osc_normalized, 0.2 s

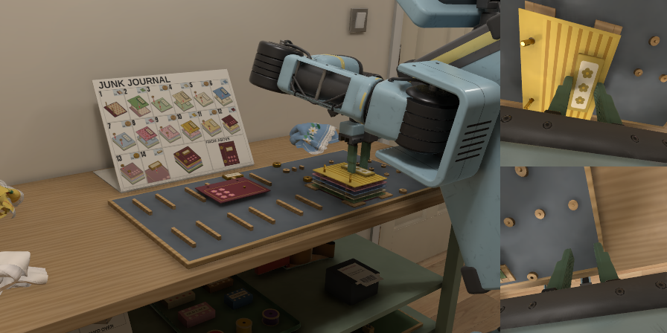R 377 -180 60, 0 0 -100, -1 -100 0, 31. L 415 21 72, 0 0 -100, 0 -100 0, 33. Base. Camera -486 1040 514, 76 -57 -32, -59 -81 3

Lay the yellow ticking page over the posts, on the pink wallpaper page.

[0.000, 0.000, 0.000, 0.000, 0.000, 0.000, 0.43, 0.001, 0.000, 0.003, 0.000, 0.000, 0.000, 0.22, 0.000, 0.000, 0.000]
